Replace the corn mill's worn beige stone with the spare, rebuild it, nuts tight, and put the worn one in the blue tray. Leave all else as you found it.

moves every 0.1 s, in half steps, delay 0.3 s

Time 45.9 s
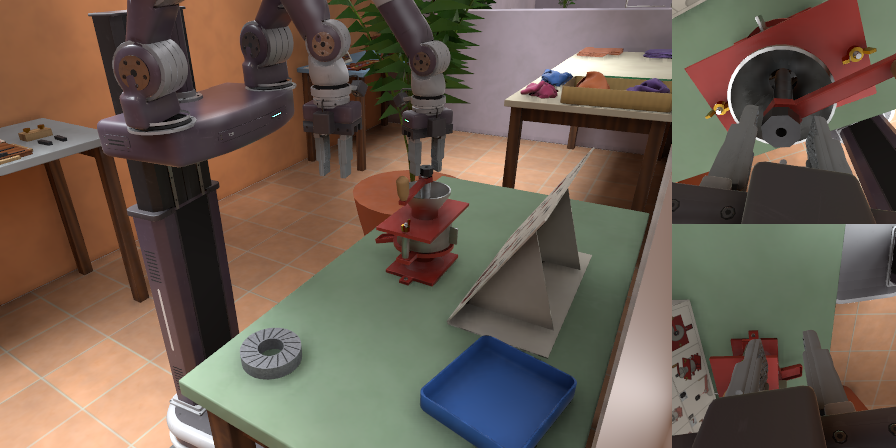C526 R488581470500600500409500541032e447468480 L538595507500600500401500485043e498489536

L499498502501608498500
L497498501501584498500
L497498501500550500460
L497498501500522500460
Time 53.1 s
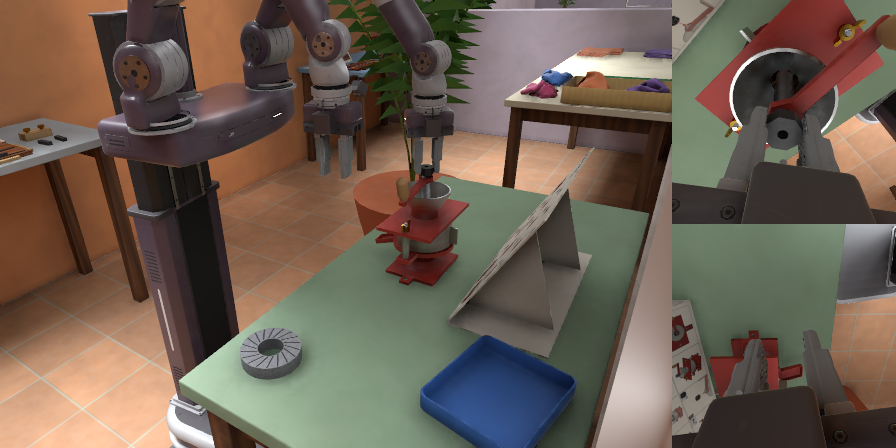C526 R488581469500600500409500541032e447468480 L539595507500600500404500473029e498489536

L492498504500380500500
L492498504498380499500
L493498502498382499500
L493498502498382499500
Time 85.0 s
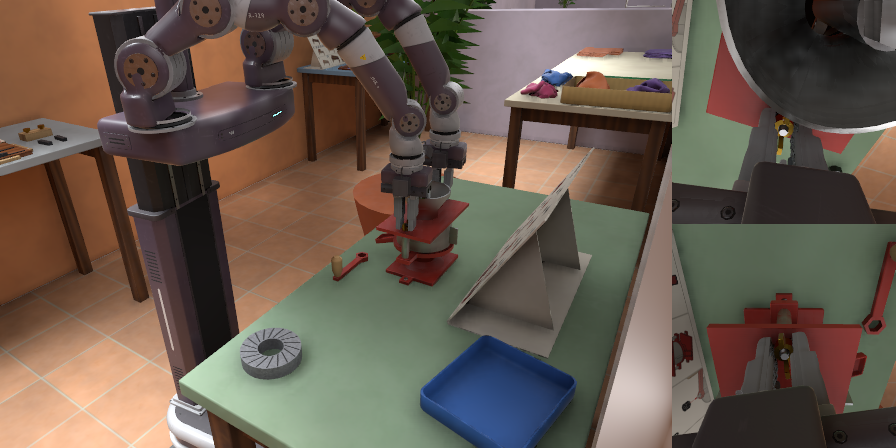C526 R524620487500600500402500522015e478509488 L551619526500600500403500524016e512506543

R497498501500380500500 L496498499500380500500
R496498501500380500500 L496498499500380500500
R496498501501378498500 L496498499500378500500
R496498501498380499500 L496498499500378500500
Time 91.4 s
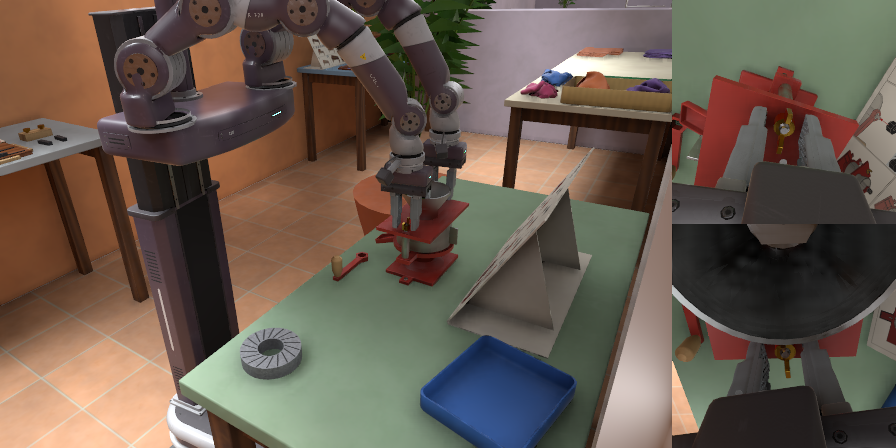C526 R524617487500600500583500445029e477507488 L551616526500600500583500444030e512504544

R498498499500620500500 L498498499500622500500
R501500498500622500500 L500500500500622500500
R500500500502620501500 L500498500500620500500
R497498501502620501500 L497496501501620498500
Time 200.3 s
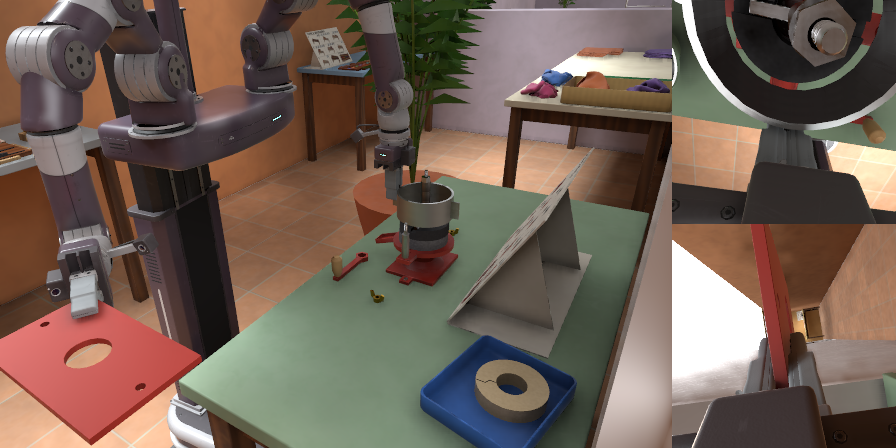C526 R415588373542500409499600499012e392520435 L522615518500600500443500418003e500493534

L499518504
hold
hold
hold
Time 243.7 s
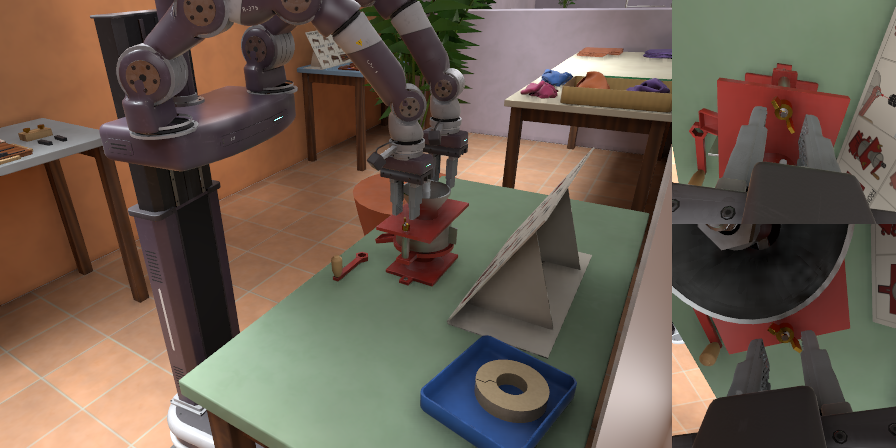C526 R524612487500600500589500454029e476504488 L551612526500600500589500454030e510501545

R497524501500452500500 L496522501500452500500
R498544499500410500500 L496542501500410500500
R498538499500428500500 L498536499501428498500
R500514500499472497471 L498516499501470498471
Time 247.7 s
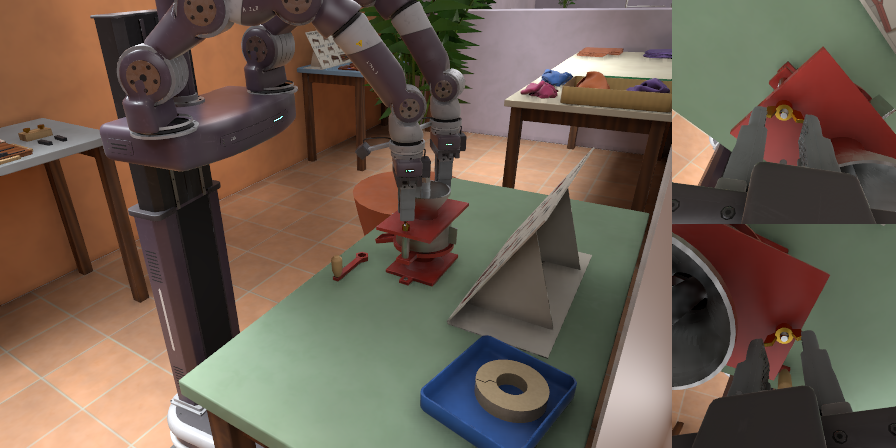C526 R524613487500600500522500402029e476504489 L551612526500600500524500403030e510501545

R498498499498430499500 L498498499500430500500
R498498499500476500500 L498498499500476500500
hold
hold
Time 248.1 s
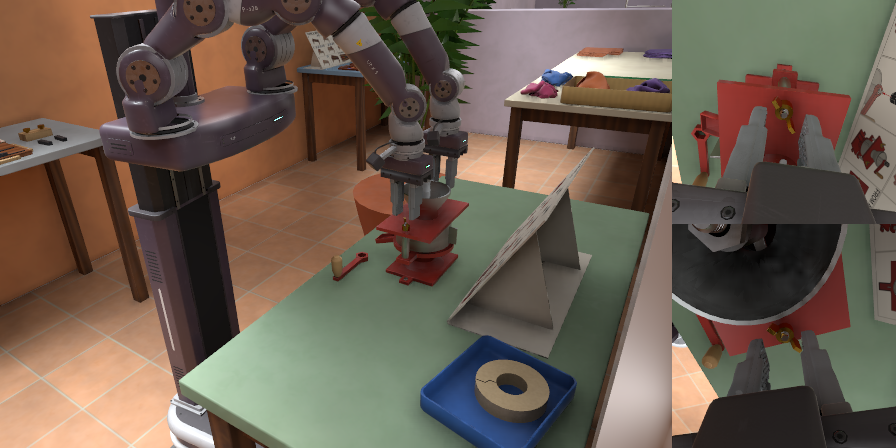C526 R524613487500600500587500450029e476504488 L551612526500600500588500452030e510501545

R496524501500452500500 L498522499500452500500
R496544501498408499500 L497542501500410500500
R500536500498428499500 L497536501500432500500
R500514500500466500471 L498514499499472497471
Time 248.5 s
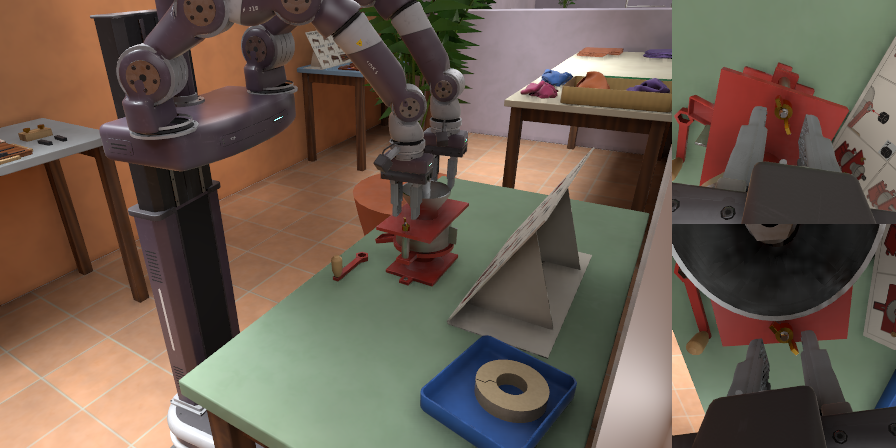C526 R524613487500600500591500458029e476506488 L552612526500600500592500460030e511503544

L496502499
R496498499501498498500
hold
R496498499501508498500 L498498499500508500500
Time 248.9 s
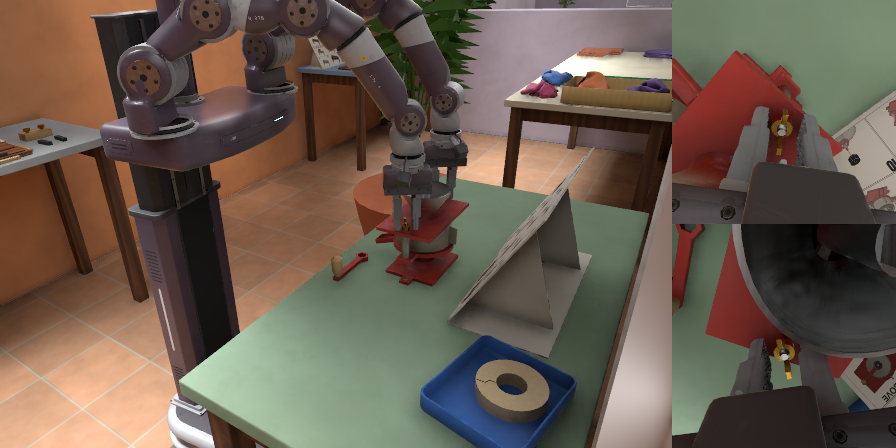C526 R524620487499600500600501502016e478510488 L551619526500600500600500500016e512506544

R496498499501550498500 L498498499500550500500
R496498499501596498500 L498498499501594498500
R496498499500616500500 L498498499501616498500
R496498499500622500500 L498498499500620500500
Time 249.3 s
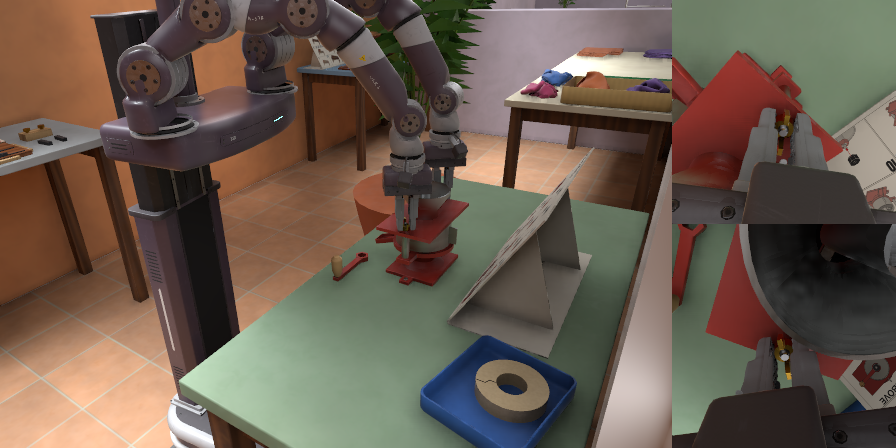C526 R524620487500600500600500495015e478510488 L551619526500600500600500493016e512507544

R496498501500620500500 L496498499500618500500
R496498501500620500500 L496498499501620498500
R496498501501620498500 L496498499500620500500
R496498501501620498500 L496498501500620500500
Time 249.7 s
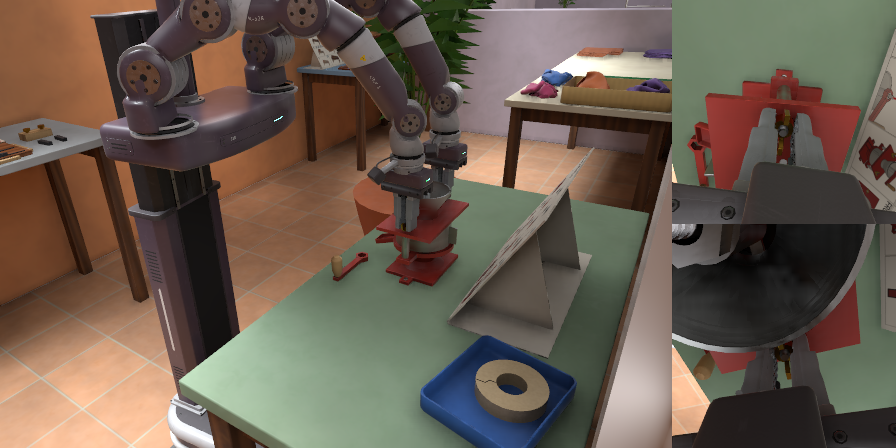C526 R524620487500600500563500422015e478510488 L551619526500600500561500421016e512507544

R496498501502620501500 L496498501500618500500
R496498501502620501500 L496498501500620500500
R496498501502620501500 L496498501500620500500
R496498501503620499500 L496498501500620500500
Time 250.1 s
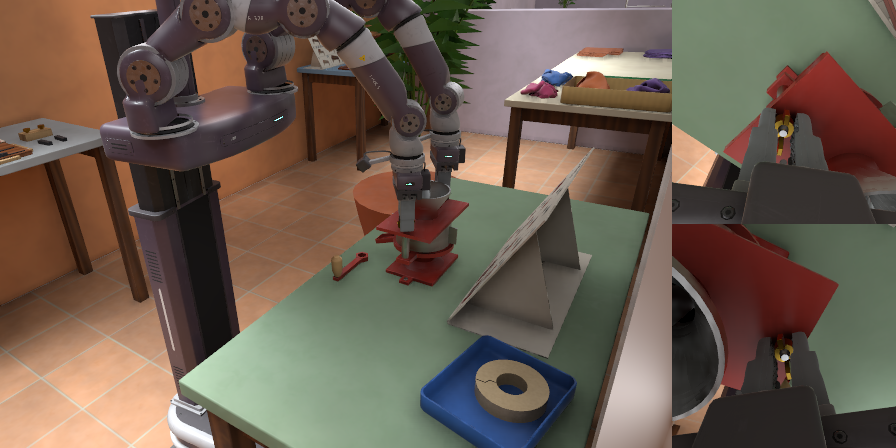C526 R524620487500600500479500402015e478510489 L551619526500600500477500403016e512507544

R496498501503620499500 L496498501500620500500
R496498501503612499500 L497498501500612500500
R496498501503580499500 L497498501500578500500
R496498501501540498514 L497498501500538500514
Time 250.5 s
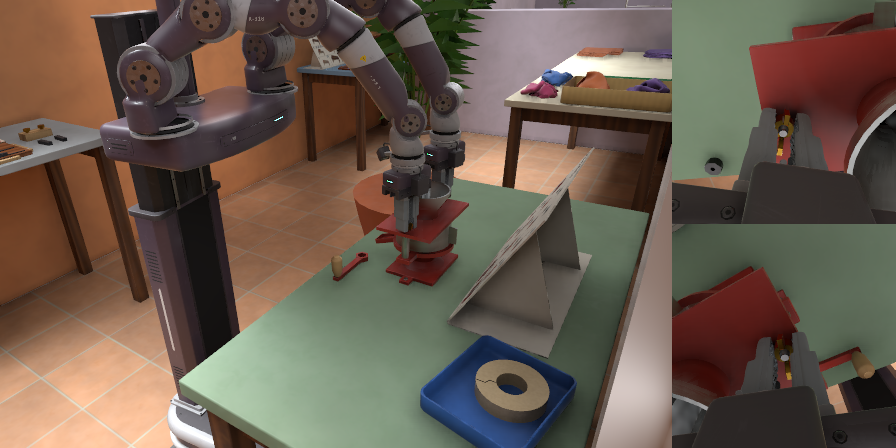C526 R524620487499600499406499465015e478510489 L551619526500600500406500467016e512507544

R496498501501514498500 L497498501500514500500
hold
hold
R500494500500492500500 L498494499500492500500
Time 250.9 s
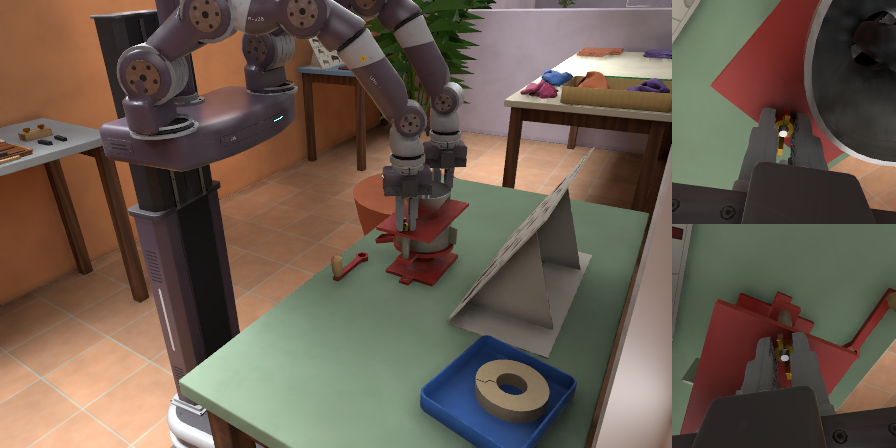C526 R524620487499600500400499503029e478510488 L551619526499600500400499505030e512507544

R500472500500450500500 L498470499500450500500
R497450501500404500500 L498450499500406500500
R494460500500384500500 L496460501500384500500
R496484501500380500500 L496484501500380500500
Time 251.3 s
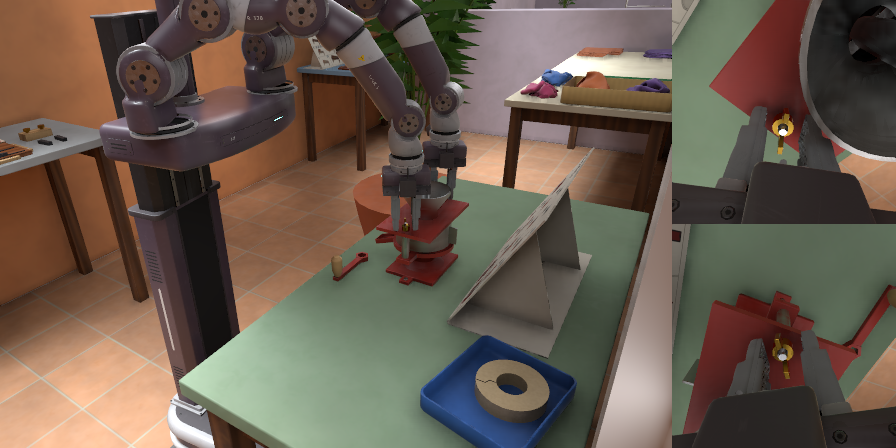C526 R524619487500600500400500497029e477508488 L551618526499600500400499498030e511505544

R498500499498380499500 L498498499500378500500
R501500498498380499500 L501500498500380500500
R498498499499380502500 L500498500500380500500
R497498501499378502500 L498498499500380500500
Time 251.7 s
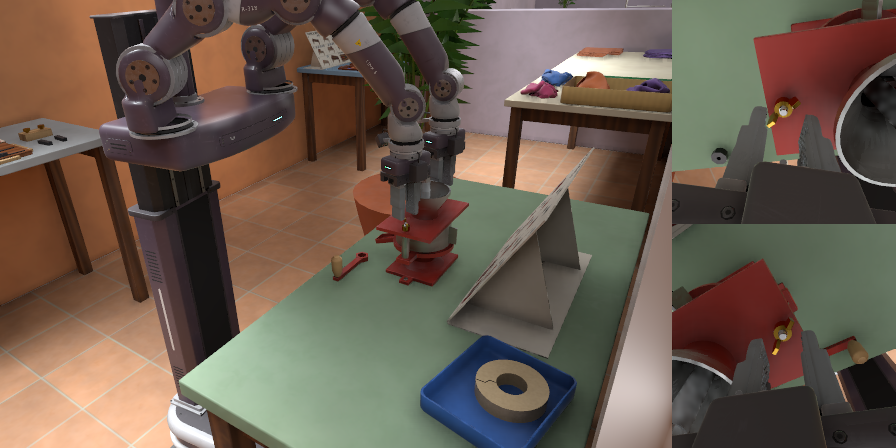C526 R524613487500600500437500423029e476505488 L551612526500600500435500424030e510501545

R496498501498380499500 L496498501500382500500
R496498499498382499500 L496498501498380499500
R498498499500382500500 L498496499498380499500
R498498499500388500500 L498498499500388500500
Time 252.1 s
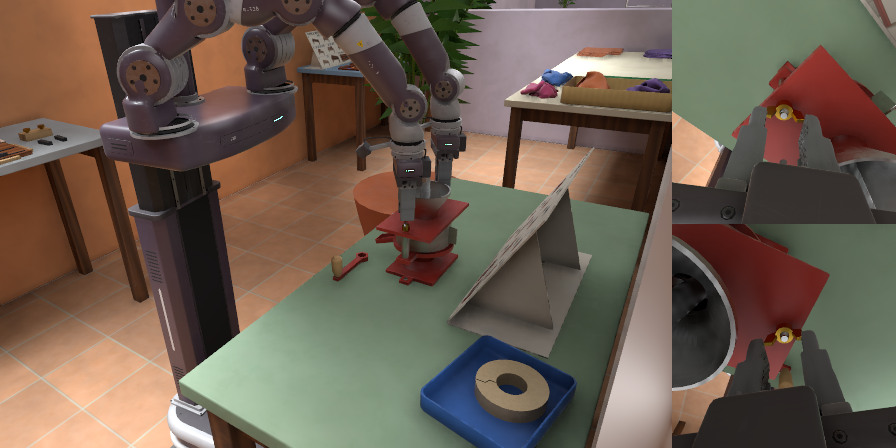C526 R524613487500600500522500402029e476505489 L551612526500600500520500402030e510502545

R498498499500430500500 L498498499500430500500
R498500499500474500500 L498498499500474500500
hold
R496498501
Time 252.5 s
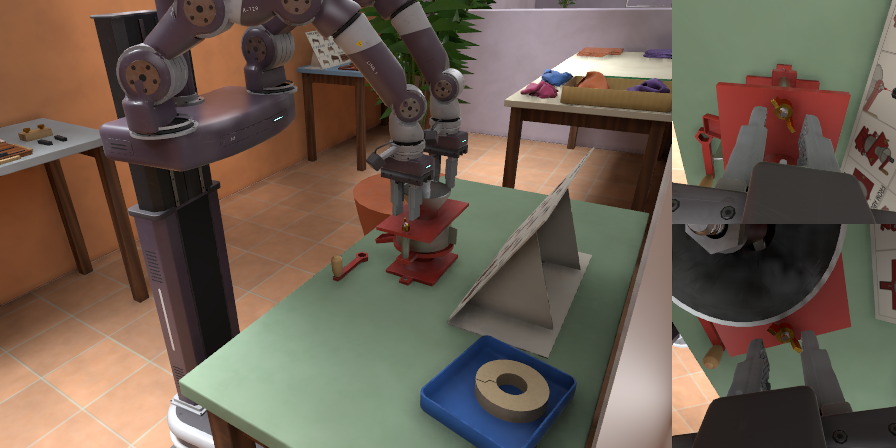C526 R524613487500600500586500449029e476505488 L551612526500600500585500448030e510502545

hold
R498502499500494500500 L498502499500494500500
R498522499498452499500 L498522499500452500500
R498540499498414499500 L498540499500414500500
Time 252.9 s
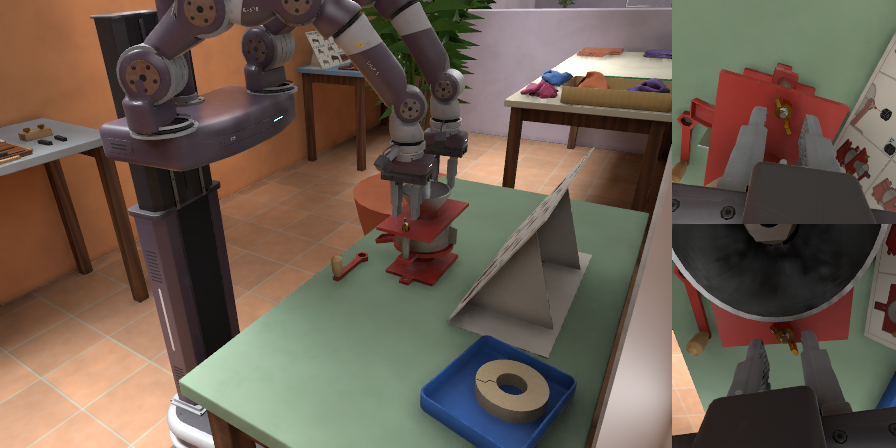C526 R524613487500600500589500454029e476505488 L551612526500600500588500452030e510502545

R498534499501430498500 L496534501501432498500
R498516499501466498471 L496516501499468497471
L496502501498490499500
L497496501500498500500
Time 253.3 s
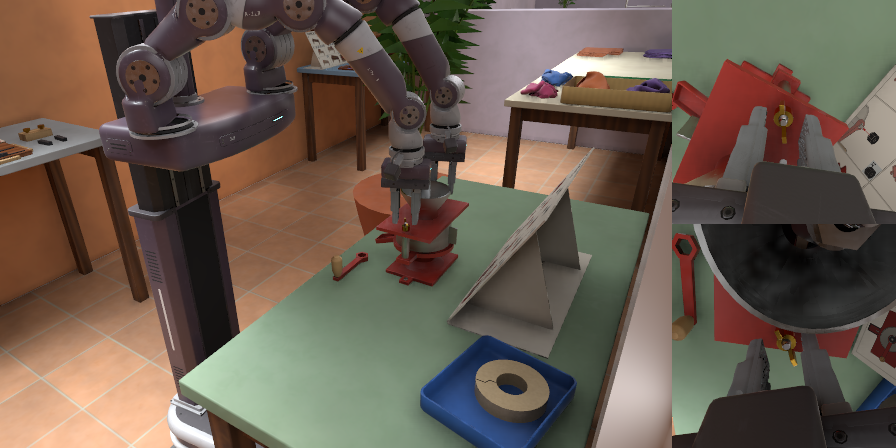C526 R524619487499600500600501492029e478510488 L551618526500600500600500490030e512506544

R496498501500500500500
R496498501500508500500 L497496501500508500500
R496498501500550500500 L497496501500550500500
R496498501500594500500 L497496501500596500500
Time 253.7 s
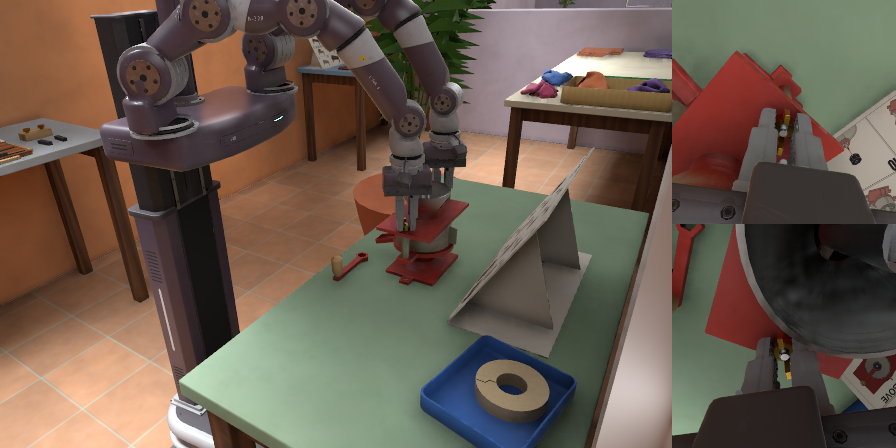C526 R524620487500600500600500500015e478510488 L551619526500600500600500498016e512507544

R496498501500616500500 L498496499500616500500
R496498501500620500500 L498496499500618500500
R496498501501622498500 L498496499501620498500
R496498501503620499500 L497496501501620498500
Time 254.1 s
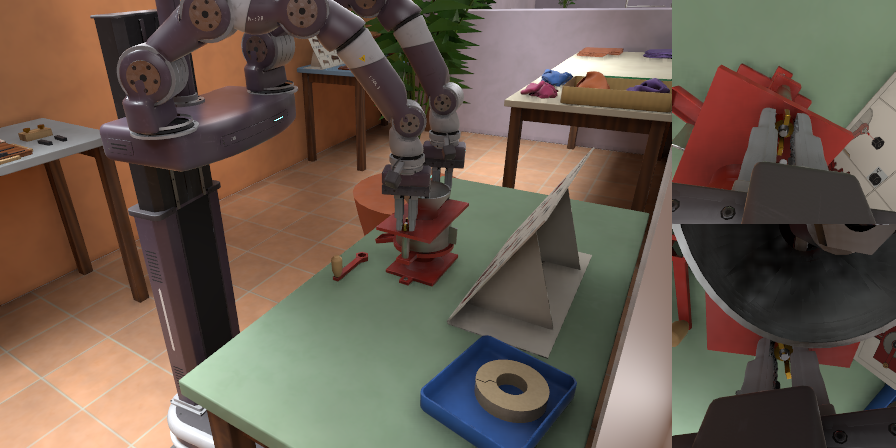C526 R524620487500600500590500456015e478510489 L551619526500600500588500453016e512507544

R496498501502620501500 L497496501500620500500
R496498501502622501500 L498496499500620500500
R496498501502618501500 L498496499500618500500
R496498501503618499500 L498496499500620500500
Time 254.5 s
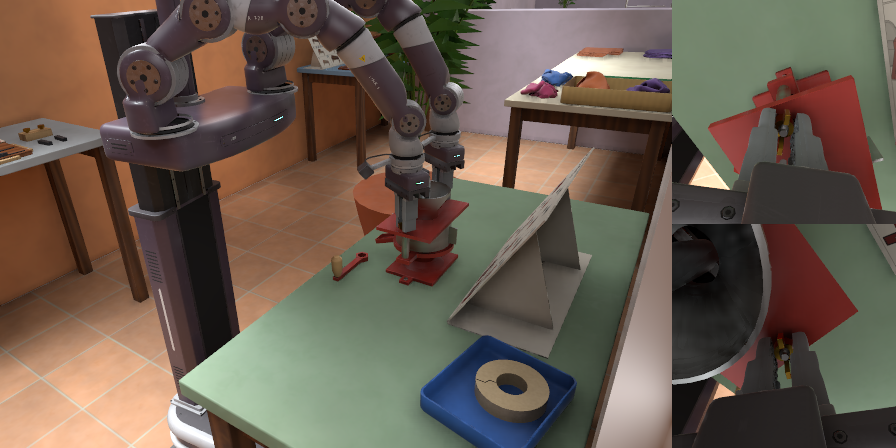C526 R524620487500600500520500402015e478510489 L551619526500600500518500402016e512507544

R496498501503620499500 L497496501500620500500
R496498501503620499500 L497496501500620500500
R496498501503620499500 L497496501500620500500
R496498501503612499500 L497496501500612500500
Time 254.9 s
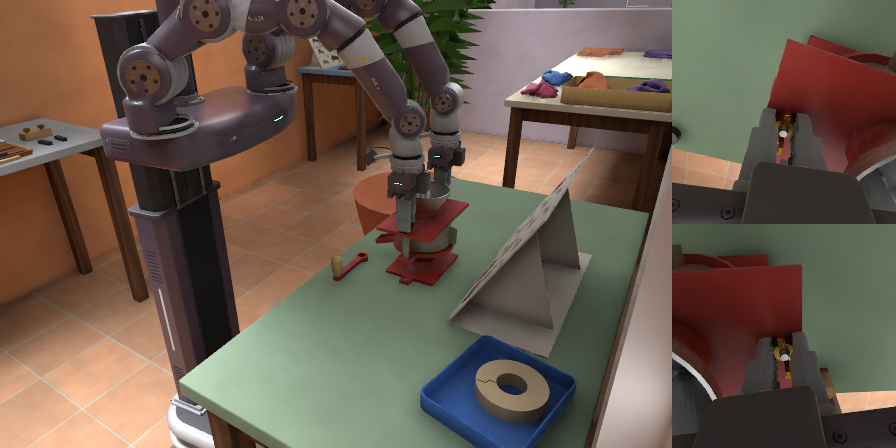C526 R524620487500600499437499422015e478510489 L551619526499600500435499424016e512507544

R496498501503578499500 L497496501500578500500
R496498501503540499514 L498496499500540500514
R496498501501516498500 L498496499500514500500
L496498501
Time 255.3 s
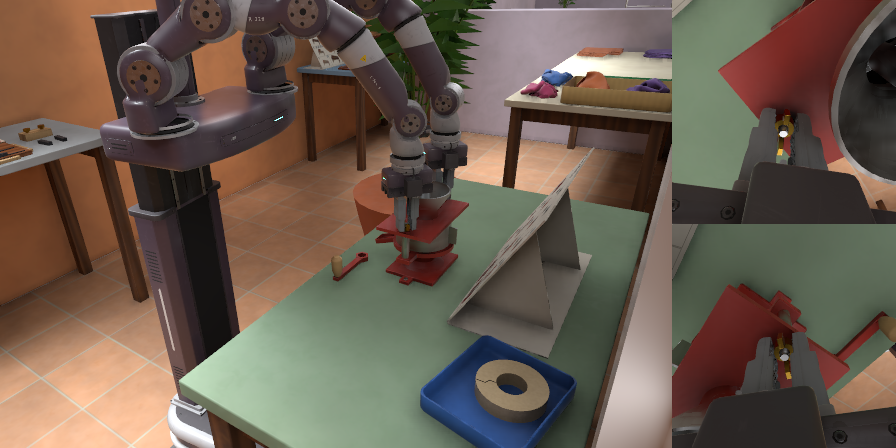C526 R524620487499600499400499494015e478510489 L551619526499600500400499497016e512507544

hold
R501494498500490500500 L496494501500492500500
R499470497500450500500 L498472499500450500500
R498450499500406500500 L498452499500404500500
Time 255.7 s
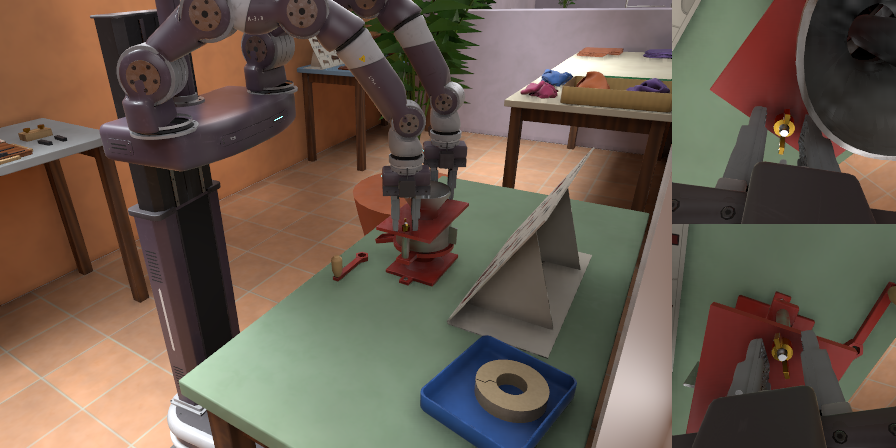C526 R524620487500600500400500506029e478510489 L551619526499600500400499508030e512507544

R496460501500382500500 L496460501500382500500
R496484501500378500500 L496482501500380500500
R498498499499382502500 L498496499500382500500
R500500500499380502500 L501500498500378500500
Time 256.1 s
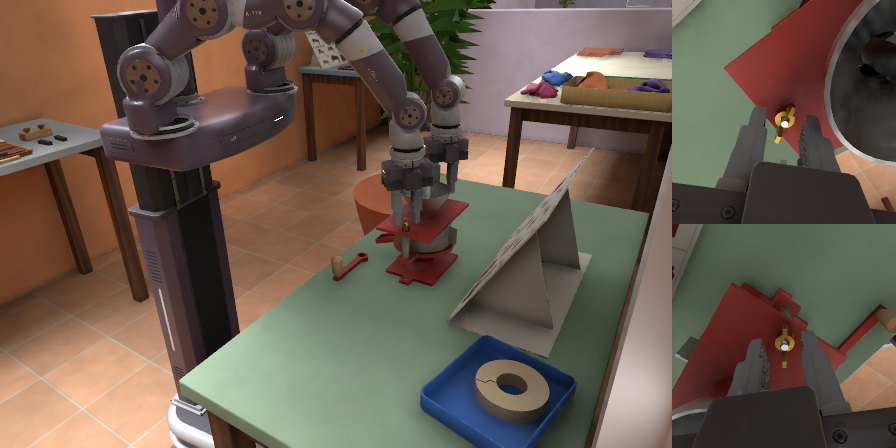C526 R524613487500600500414500449029e476505488 L551612526500600500413500451030e510502545

R498500499500380500500 L500500500500380500500
R496498499498378499500 L498498499500380500500
R496496501498380499500 L496496501498380499500
R497498501500382500500 L496496501498382499500
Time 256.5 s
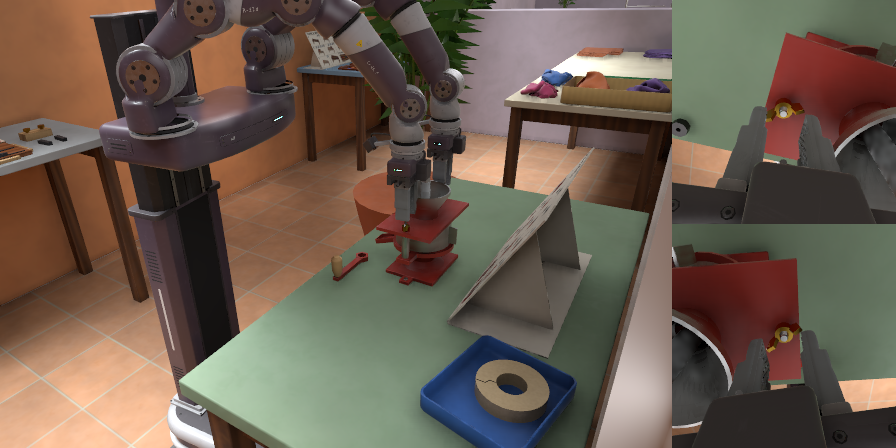C526 R524613487499600500475500403029e476505488 L551612526500600500473500404030e510502545

R498498499500380500500 L498498499500380500500
R498498499500390500500 L498500499500390500500
R498498499500430500500 L498498499500430500500
hold
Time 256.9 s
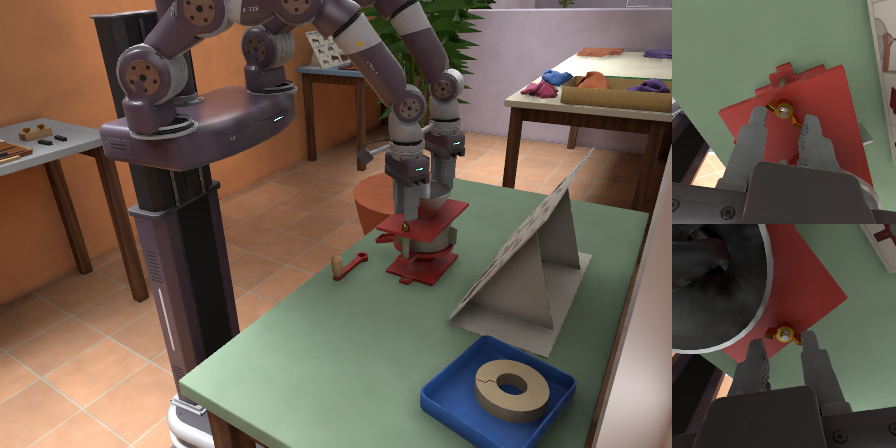C526 R524613487500600500560500420029e476505488 L551612526500600500559499419030e510502545

hold
hold
R498524499498452499500 L498522499500452500500
R498544499499410497500 L498544499500408500500
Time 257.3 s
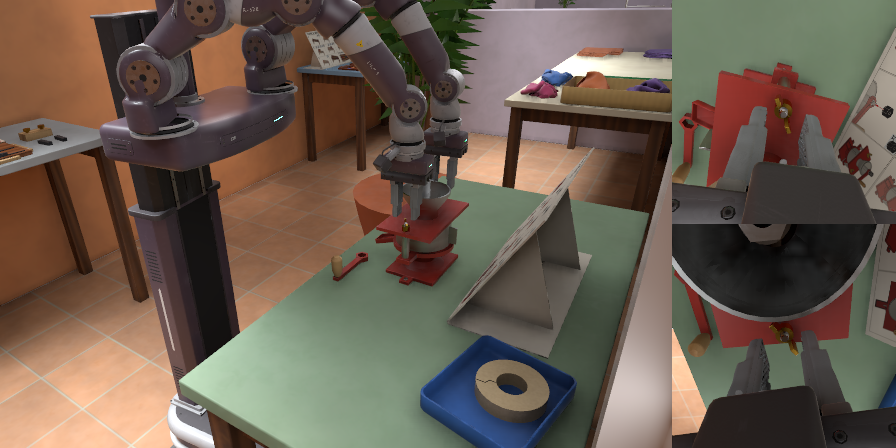C526 R524613487500600500588500452029e476505488 L551612526500600500587500450030e510502545

R498536499501428498500 L498538499500428500500
R498516499500468500471 L497516501501468498471
hold
hold
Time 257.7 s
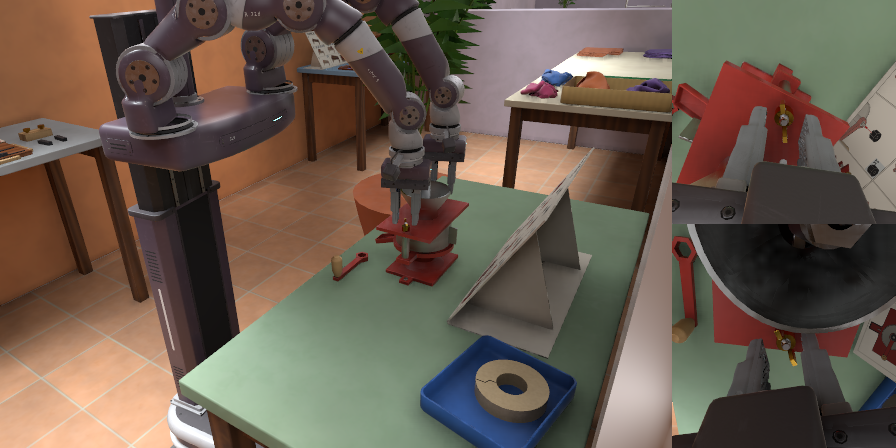C526 R524619487500600500599500490029e477510488 L551618526500600500599500488030e512507544

L497498501498500499500
R496498501501508498500 L497498501498508499500
R496498501501550498500 L498498499501550498500
R496498501501594498500 L498498499501594498500
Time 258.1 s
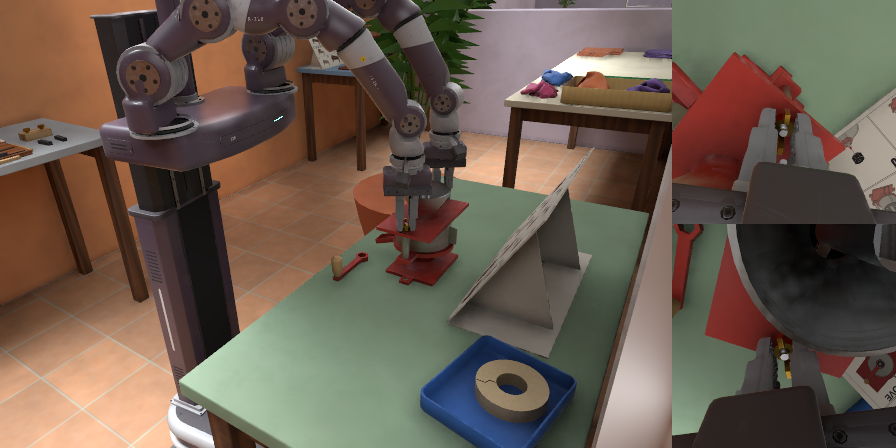C526 R524620487500600500600500497015e478510488 L551619526500600500600500495016e512507544

R496498501500618500500 L498498499501616498500
R497498501500620500500 L497498501501618498500
R497498501500620500500 L497498501500618500500
R497498501501622498500 L498498499500622500500
